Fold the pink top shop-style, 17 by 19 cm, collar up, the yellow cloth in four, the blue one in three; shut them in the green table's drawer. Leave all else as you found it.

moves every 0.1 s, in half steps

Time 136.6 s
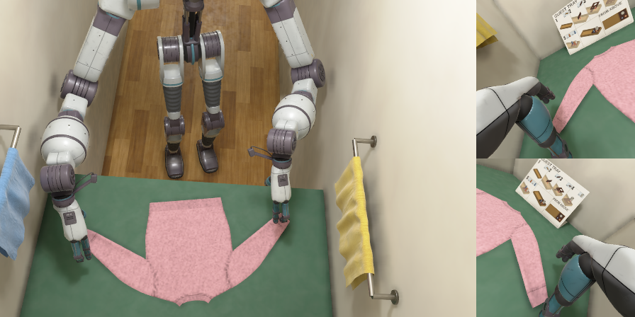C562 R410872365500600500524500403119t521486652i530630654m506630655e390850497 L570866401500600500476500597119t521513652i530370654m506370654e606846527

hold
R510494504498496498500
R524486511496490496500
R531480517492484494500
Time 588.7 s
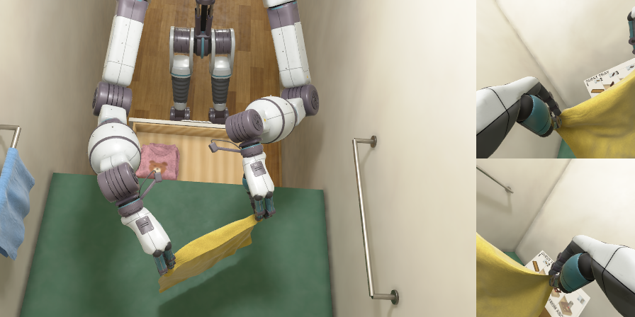C562 R482801326524588459545453424000t522549654i532566655m506563653e428817463 L547801365518588456466547581000t523449651i530430653m506436654e591829483

hold
hold
R500502500 L500502498
R500502498
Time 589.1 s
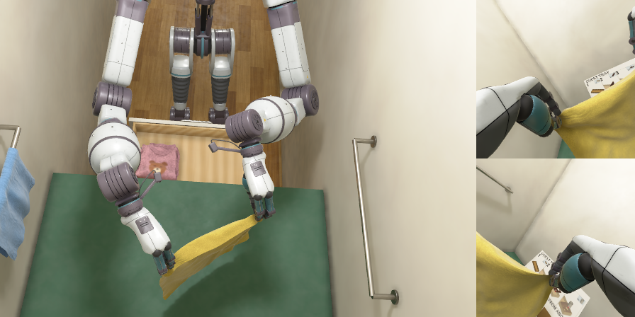C562 R482800326524588459545453424000t522549654i532566655m506563653e428817463 L547801365518588456466547581000t523449651i530430653m506436654e591829483

hold
hold
R500500500
hold
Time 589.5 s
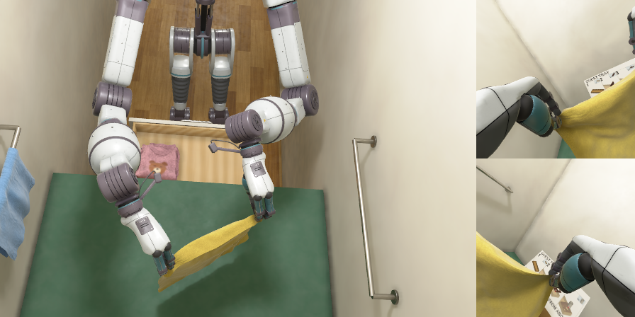C562 R482801326524588459545453424000t522549654i532566655m506563653e428817463 L547801365518588456466547581000t523449651i530430653m506436654e591829483

hold
hold
hold
hold
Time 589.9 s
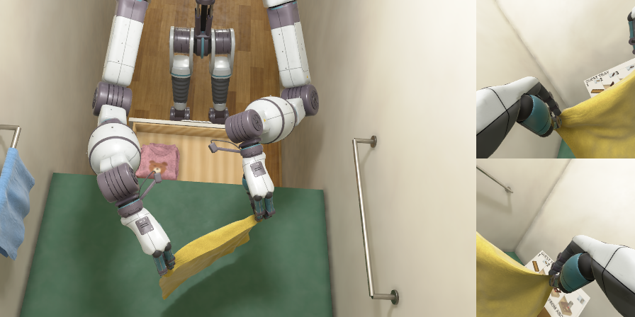C562 R482801326524588459545453424000t522549654i532566655m506563653e428817463 L547801365518588456466547581000t523449651i530430653m506436654e591829483

hold
hold
hold
hold
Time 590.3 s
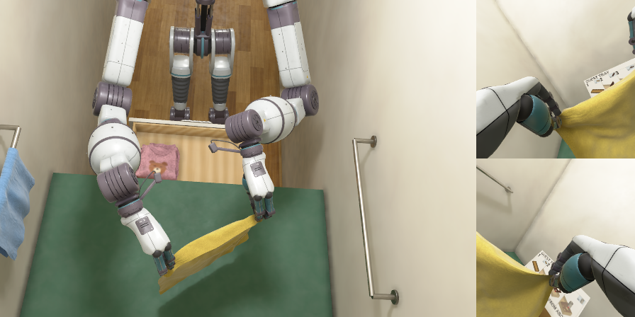C562 R482801326524588459545453424000t522549654i532566655m506563653e428817463 L547801365518588456466547581000t523449651i530430653m506436654e591829483

hold
hold
hold
R500508500 L500508500
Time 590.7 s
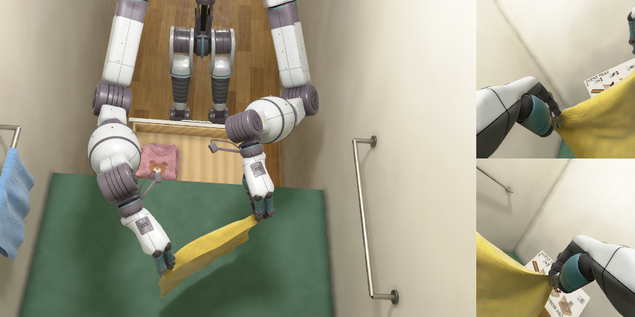C562 R482801326524588459545453424000t522549654i532566655m506563653e428817463 L547801365518588456466547581000t523449651i530430653m506436654e591829483

R500516500 L500518500
R500522500 L500522500
R500520500 L500520500
R500520502 L500518500502500500500
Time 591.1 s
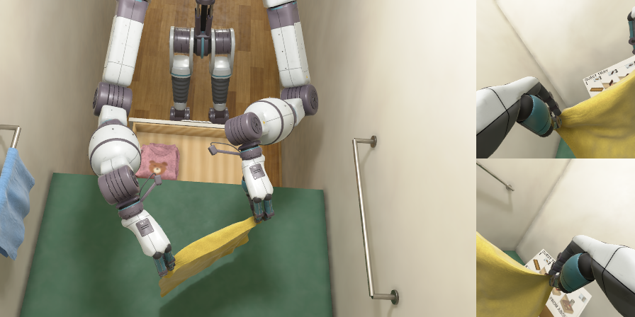C562 R482804326524588459545453424000t522549654i532566655m506563653e428819464 L547804365518588456466547581000t523449651i530430653m506436654e591831485

R498522502502498500500 L500522500
R498520502 L498520502
R498520502 L498522502
R500522502 L498522502
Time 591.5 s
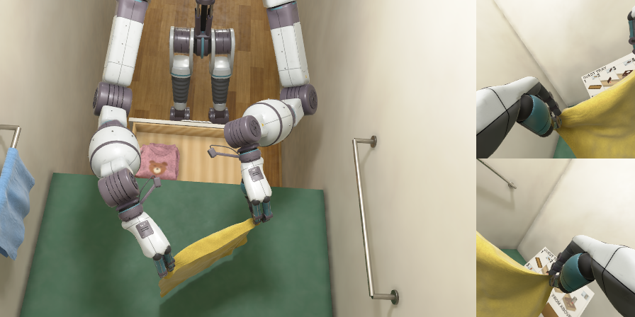C562 R481809326524589460546453424000t522549654i532566655m506563653e428821465 L547809365518589457466546582000t523449651i530430653m506436654e591832487

R498522502 L498522504
R498520504502500500500 L498518504e504504506
R496518506 L498518506502500500500e506504506
R494516510500502502500 L494518512e502506508
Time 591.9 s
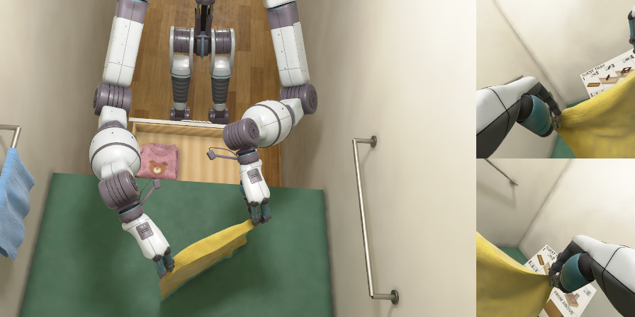C562 R481813327524589461546454424000t522549654i532566655m506563653e428823467 L546813366518589457466546582000t523449651i530430653m506436654e592834489

R491516516500502502500 L489518518
R487514525 L485516523502502502500
R483516531502500500500 L483514529
R479516533 L481514533500502500500
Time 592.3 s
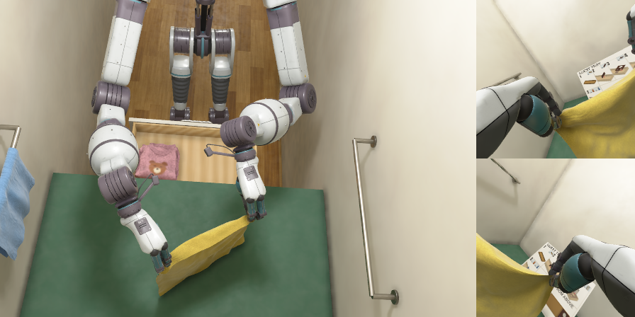C562 R478817332523589461545455423000t522549654i532566655m506563653e425827471 L543817371516589458466545583000t523449651i530430653m506436654e591837492

R477516535502502500500 L478516537502504500500
R478520537 L478518537
R480520537 L479518535502502500500
R479520535502500502500 L479522535502504500500
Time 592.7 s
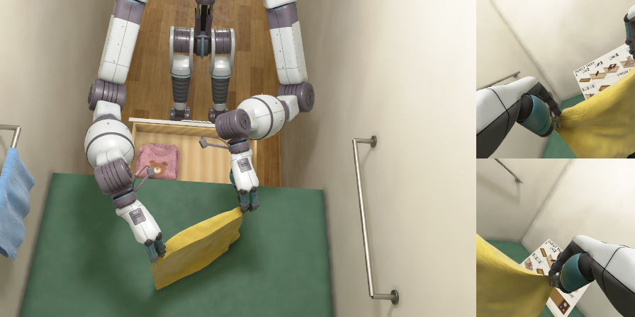C562 R473821340522589461545455422000t522549654i532566655m506563653e420833478 L538821379515590459468544584000t523449651i530430653m506436654e591841496

R479522533e487524529 L481522535e505514520
R481524533502502500500e489524532 L481524535502502500500e505512520
R481526535e483524533 L481524533502504500500
R479524535502500500500 L481524533502504500500
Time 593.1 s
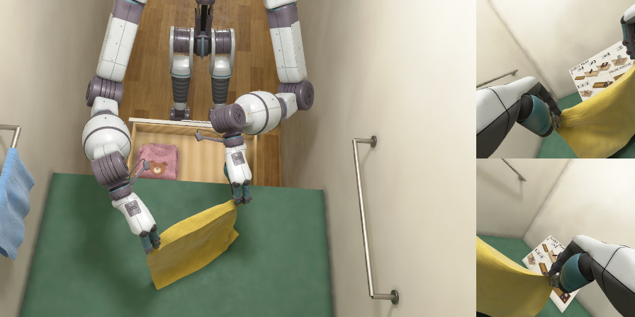C562 R469826346521590462544456422000t522549654i532566655m506563653e416838485 L534825385514590459470543585000t523449651i530430653m506436654e592844501

R479528535 L481528535502504500500
R479526533502500502500 L479526535502504500500
R479526533502502502500 L481526535
R481528533 L481526533502502502500
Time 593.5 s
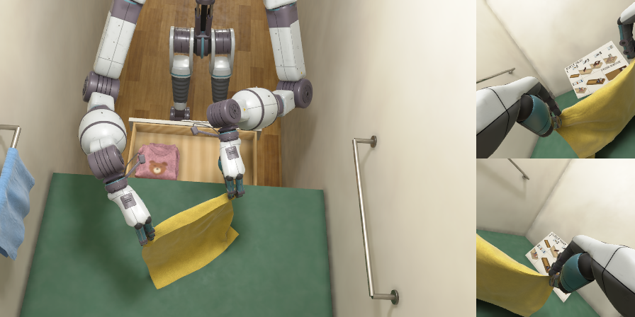C562 R464832355520591463544458421000t522549654i532566655m506563653e411842492 L529832394513591460472543586000t523449651i530430653m506436654e591848507

R481528533504500500500 L481530533504504502500
R481526531 L481526531
R481528529502500502500 L481526529502502500500e503510520
R483530529502502502500 L483528529504502500500
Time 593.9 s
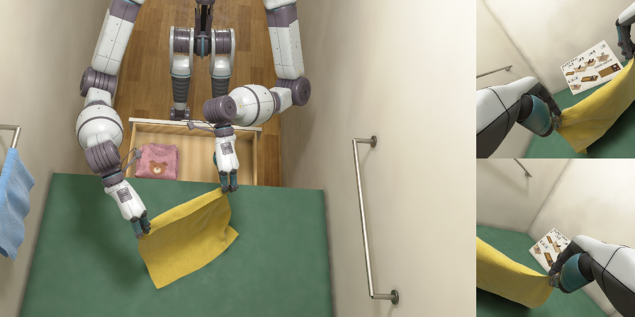C562 R460838362519591464544459420000t522549654i532566655m506563653e407846500 L525838401511591461474541588000t523449651i530430653m506436654e591851512

R483528529 L485528529
R485526527504500500500 L485528527502502500500
R485526525 L483526525502504500500
R485524523502502502500 L485524523
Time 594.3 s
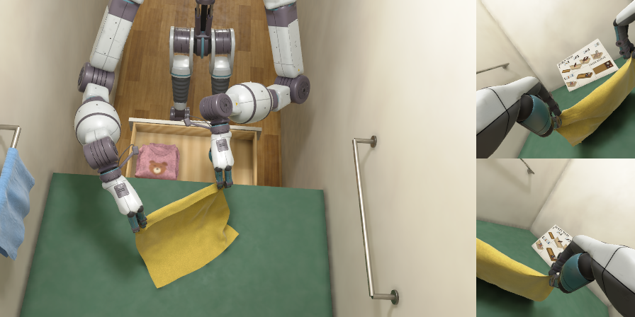C562 R456843368519592465544461419000t522549654i532566655m506563653e404848506 L521843407510592462476539589000t523449651i530430653m506436654e591854517

R487528523502502502500 L487526523504502502500
R487524521502500500500 L487524521
R487522520504500500500 L487522520502500500500
R489520520 L489522520502500500500e500506512
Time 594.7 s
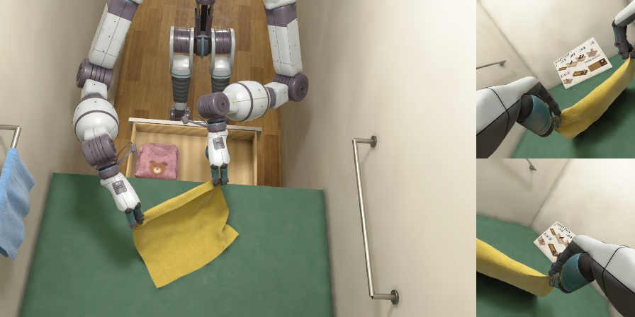C562 R453849373518593467543463418000t522549654i532566655m506563653e402850512 L519849412509593464476537590000t523449651i530430653m506436654e590856521

R489520518502500502500 L489518518502500500500e502504510
R491518516502500502500 L491518516502500500500
R491516514 L491518514502500500500
R491520514502500500500 L491520514504500500500
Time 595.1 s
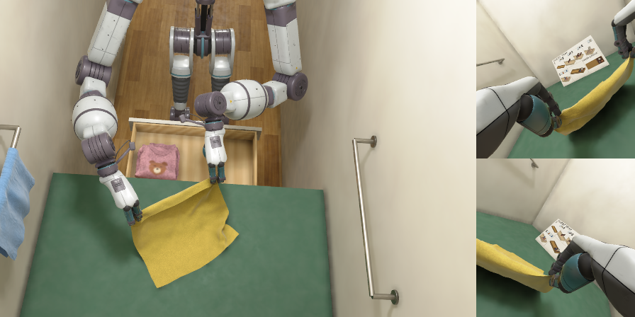C562 R451853377517593468544464418000t522549654i532566655m506563653e400851516 L517853416509593465476536590000t523449651i530430653m506436654e589857523

R492518512502500502500e499508514 L491516514
R494514512502500502500 L494512512
R496516512 L494514510502500502500
R494512510502500500500 L494512510
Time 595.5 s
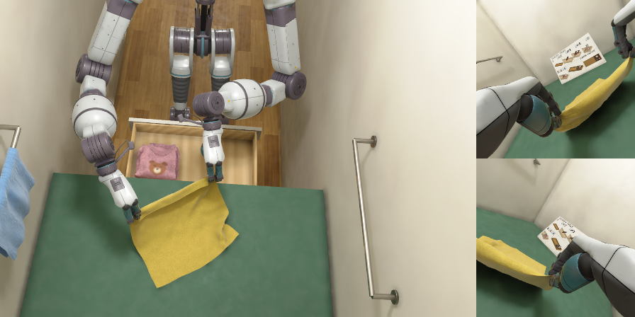C562 R450857379516594469544465417000t522549654i532566655m506563653e399853519 L515856418509594467476534591000t523449652i530430653m506436654e589859526

R494512510 L494514510502500500500
R494512510502500500500 L494514510
R496512508502500502500 L494512508502500500500
hold
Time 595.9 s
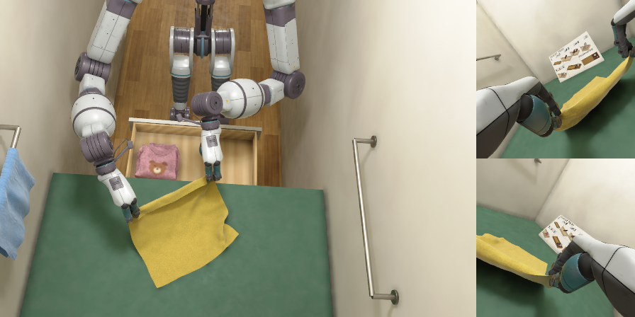C562 R448859381515594470544467417000t522549654i532566655m506563653e398853521 L513859420509594468476533591000t523449652i530430653m506436654e588860527

R500502502 L500502502
R500500500
hold
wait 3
R500498502 L500498500
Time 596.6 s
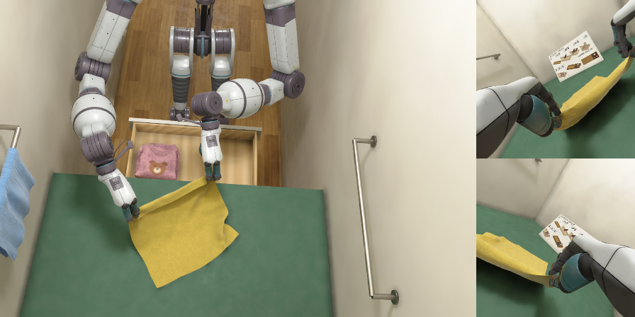C562 R448860381515594471544467417000t522549654i532566655m506563653e398853521 L513860421509594468476533591000t523449652i530430653m506436654e588860528

hold
hold
L498500502
hold
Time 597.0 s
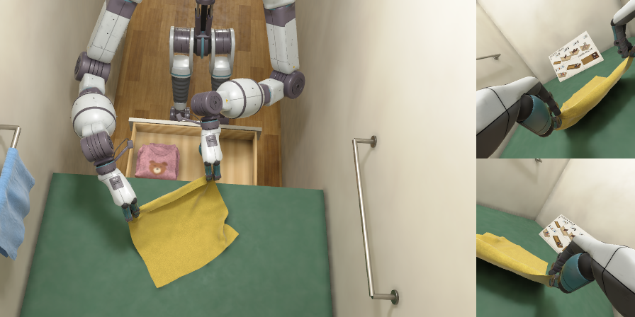C562 R448859382515594471544467417000t522549654i532566655m506563653e398853521 L513859421508594468476533591000t523449652i530430653m506436654e588860528

hold
R498498504 L500498502
R496498506 L498496506
R496496508 L496496508
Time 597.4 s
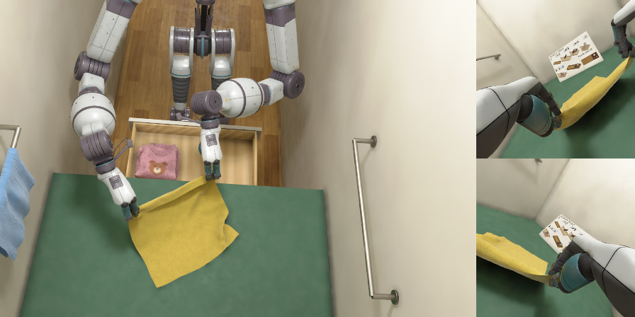C562 R448859383515594471544467417000t522549654i532566655m506563653e397853522 L513859422508594468476533591000t523449652i530430653m506436654e587860528

R494496510500502500500 L494496510500502500500
R494494512 L494496512
R494494512 L493496514e502498500
R491494514 L491494514
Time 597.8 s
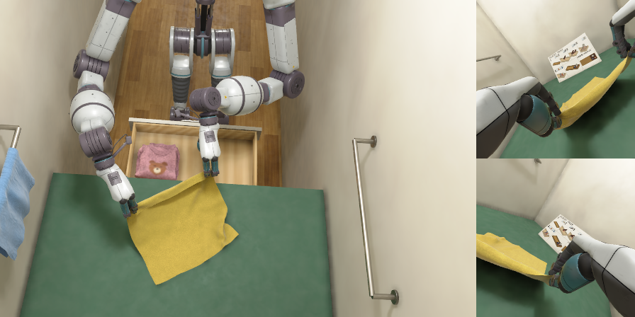C562 R446858385515594470543467416000t522549654i532566655m506563653e396853524 L511858424508594468476533591000t523449652i530430653m506436654e587860528

R489494516500502500500 L491492516
R489496518 L489494518
R491492518 L489494518500502500500
R491492516500502500500 L491494516
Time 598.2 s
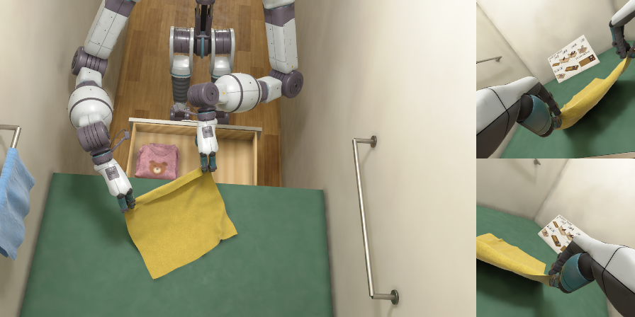C562 R444856389514594470542467416000t522549654i532566655m506563653e394853527 L509856428508594468477533592000t523449652i530430653m506436654e586861529

R491496514 L493496514
R494496512 L494496510
R494494510 L494496508
R496496508 L496496508
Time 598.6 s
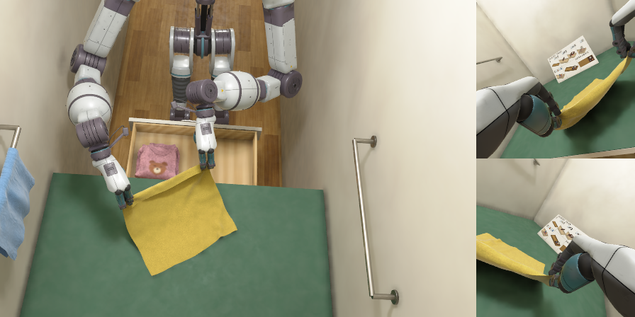C562 R443855391514594470542467415000t522549654i532566655m506563653e393853530 L508855430508594468477533592000t523449652i530430653m506436654e585861530

R498498506502502500500 L496496508
L498498504
R500500500
hold
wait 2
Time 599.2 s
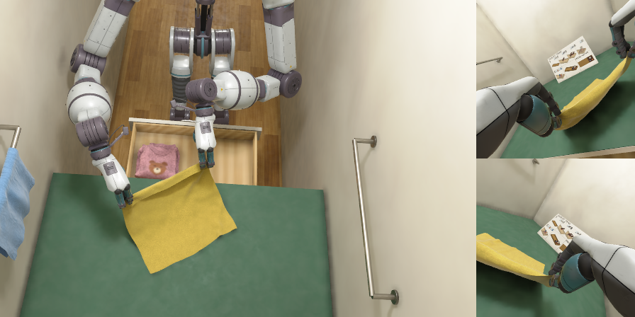C562 R442855392514595471541468415000t522549654i532566655m506563653e393853530 L507855431508594468477533592000t523449652i530430653m506436654e585861530

hold
R502506496 L502506496
R504512492 L504512492502500500500
R504516490500498500500 L506516492
R506516490502498500500 L506514490
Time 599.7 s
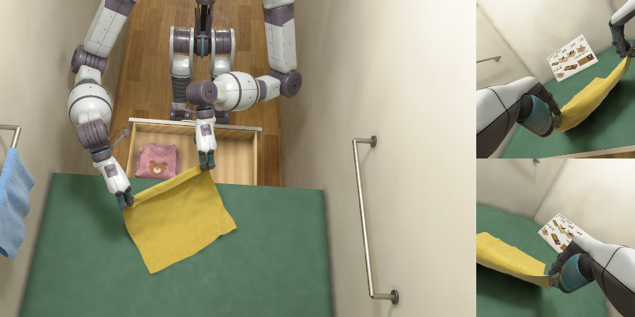C562 R443857391514595471541468415000t522549654i532566655m506563653e393853529 L508857430508595469477532592000t523449652i530430653m506436654e585861530

R506516490 L506516488502500502500e508498498
R506516488 L506516488e506498496
R507516486502500502500 L509516486502498500500e504498498
R509514484502498502500 L509514484502498500500e504498496
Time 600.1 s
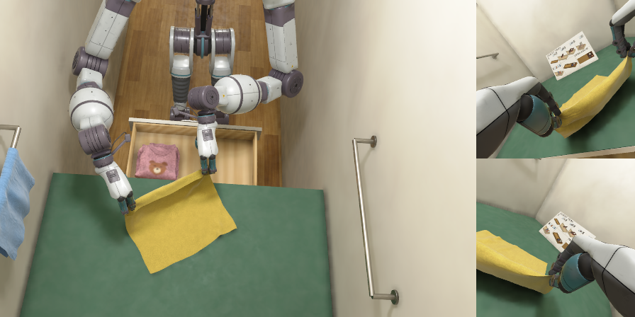C562 R445861388514595472542469415000t522549654i532566655m506563653e395854527 L510861427508595470476531592000t523449652i530430653m506436654e586861530

R511508482 L509510482
R513510480502500500500 L511510482502498500500
R513500477502500502500 L513502477502498502500
R513500473502498502500 L515500473
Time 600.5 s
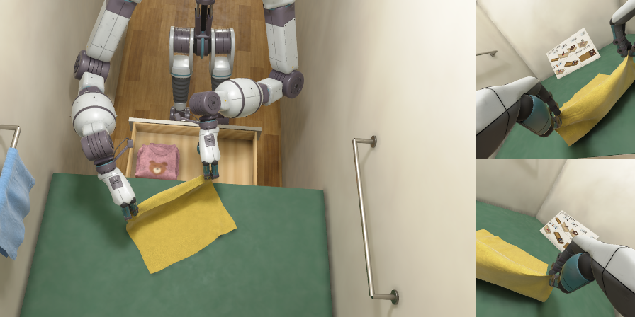C562 R447862384513596474543471415000t522549654i532566655m506563653e397853522 L512862423507596472475529592000t523449652i530430653m506436654e587860528

R517500469 L517500469502498500500
R519500467502498500500 L517498465502498500500
R522498463e526494461 L520498463502498500500
R522500463502500502500e528494461 L522500463502498500500
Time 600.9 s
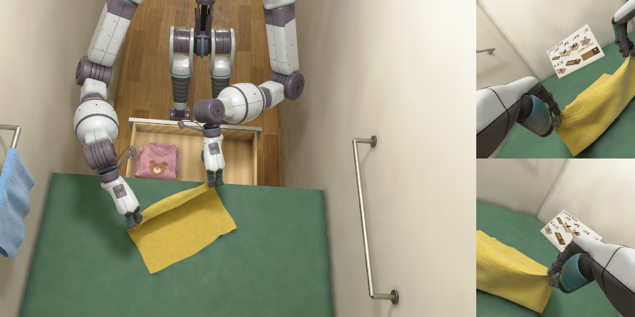C562 R451862376513596475545472415000t522549654i532566655m506563653e401851514 L516862415508596473474528592000t523449651i530430653m506436654e587859525

R522502463502500502500e526492461 L522500463502496502500
R520500463502498502500e522490461 L520502463504496502500
R518506463502498502500 L518506463502496500500
R517512465 L517514465502496500500e503492482
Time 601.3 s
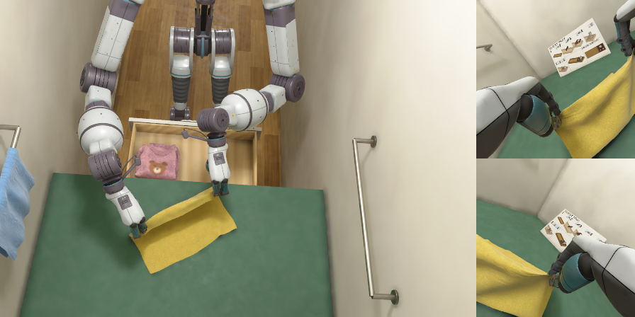C562 R455863369512597477546474415000t522549654i532566655m506563653e406849506 L520863408507597476471525592000t523449652i530430653m506436654e587857520

R517518465502500500500 L517518465502496502500e503492484
R517520467502500502500 L517518465502494502500
R517520469 L515522469
R515524473502498500500 L513524473502496500500
